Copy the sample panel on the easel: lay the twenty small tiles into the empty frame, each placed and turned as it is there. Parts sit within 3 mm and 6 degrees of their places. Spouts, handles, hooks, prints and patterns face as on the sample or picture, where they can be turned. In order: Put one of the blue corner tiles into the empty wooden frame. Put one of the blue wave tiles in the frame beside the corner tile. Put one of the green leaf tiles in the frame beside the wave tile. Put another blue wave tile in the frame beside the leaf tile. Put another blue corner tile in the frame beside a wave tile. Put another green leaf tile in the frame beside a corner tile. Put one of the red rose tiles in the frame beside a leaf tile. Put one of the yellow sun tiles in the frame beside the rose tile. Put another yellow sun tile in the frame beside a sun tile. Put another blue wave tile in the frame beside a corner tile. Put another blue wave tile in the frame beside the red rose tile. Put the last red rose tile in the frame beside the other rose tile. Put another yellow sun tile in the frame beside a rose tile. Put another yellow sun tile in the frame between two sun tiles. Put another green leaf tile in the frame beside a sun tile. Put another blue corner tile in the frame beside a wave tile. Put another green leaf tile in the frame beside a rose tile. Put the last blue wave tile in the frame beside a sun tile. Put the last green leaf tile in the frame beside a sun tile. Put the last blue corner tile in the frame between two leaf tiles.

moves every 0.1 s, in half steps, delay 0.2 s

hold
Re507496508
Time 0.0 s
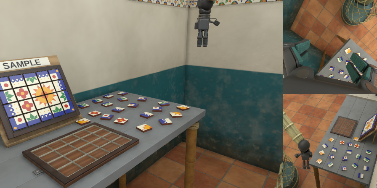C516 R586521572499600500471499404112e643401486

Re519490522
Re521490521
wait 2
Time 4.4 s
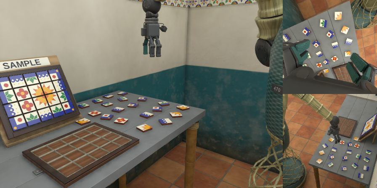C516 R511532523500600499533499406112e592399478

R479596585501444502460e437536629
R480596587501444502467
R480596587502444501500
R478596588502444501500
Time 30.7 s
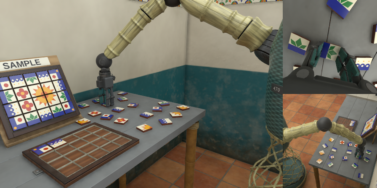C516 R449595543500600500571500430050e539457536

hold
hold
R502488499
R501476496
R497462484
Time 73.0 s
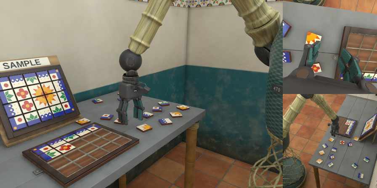C516 R494584459498600498423498436065e557423467

R518518513
R506510505
R500504500500500500500
hold
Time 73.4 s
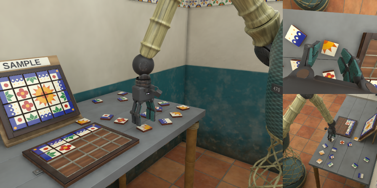C516 R502589465500600500421500438065e556424468

hold
hold
hold
R502508499
R502516499
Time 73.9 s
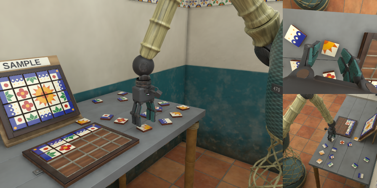C516 R502589465500600500421500438065e556424468

R502522499
R502522499
R502516499
R500510500
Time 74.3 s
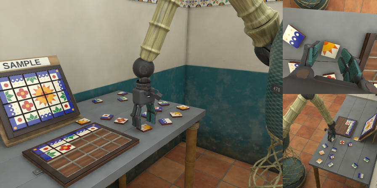C516 R502593465500600500421500438065e553427468

R500506500
hold
hold
R499500498500498500478
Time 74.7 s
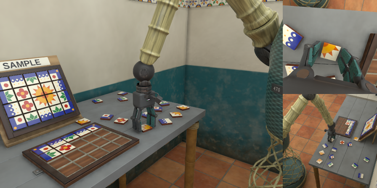C516 R502595465500600500421500438065e552428468

hold
R500500500500500500500
hold
hold
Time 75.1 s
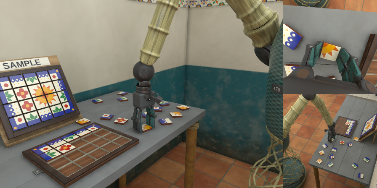C516 R502595465500600500422500437050e552428468

R500498500500500500492
hold
hold
hold
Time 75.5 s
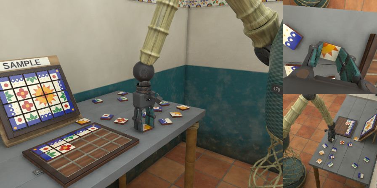C516 R502595465500600500422500438049e552428468

R500490500
R499480498e512486507
R491466492
R477458484500498500500
R449456469498494501500
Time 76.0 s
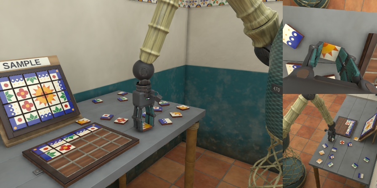C516 R502592464500600500422500438049e555426468

R426462455499492502500
R406476442497490503500
R397488434497488503500
R393496431495488504500
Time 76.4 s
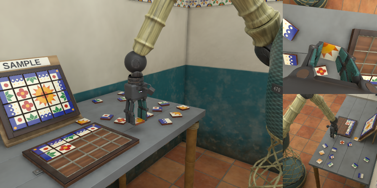C516 R489583457499600499425499434049e555426465

R391500432495488506500
R391502434495488506500
R393504433497488505500
R403508439497488505500
